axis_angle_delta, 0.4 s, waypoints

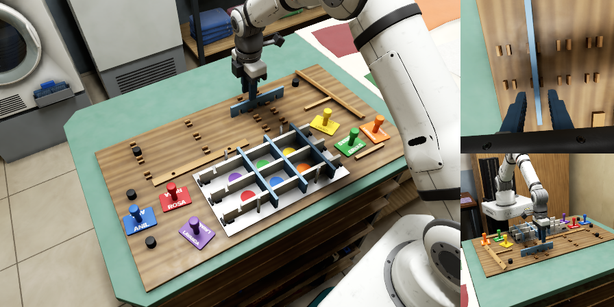R 682 -141 80, 1 -1 -100, -98 21 -1, 28. Base. Camera 119 373 719, 51 -39 -77, -65 -76 -5

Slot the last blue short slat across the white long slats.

position: 0.1 0.3 -3.9
base: 0.0 0.0 0.0
